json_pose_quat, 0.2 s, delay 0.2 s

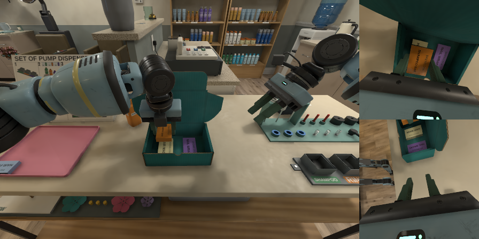R 577 -233 970, -1 58 -82, 100 2 0, 34. L 574 52 902, 18 0 -98, 3 -100 1, 50. Base. Camera 230 0 1225, 78 0 -62, 0 -100 0
{"right": {"position": [0.577, -0.233, 0.970], "rotation": [0.218, -0.669, -0.679, -0.212], "gripper": 0.034}, "left": {"position": [0.574, 0.052, 0.902], "rotation": [0.002, 0.996, 0.013, 0.091], "gripper": 0.050}, "base": [0.000, 0.000, 0.000]}

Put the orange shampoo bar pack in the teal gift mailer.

{"left": {"position": [0.575, 0.053, 0.868], "rotation": [0.003, 0.996, 0.013, 0.091], "gripper": 0.046}}
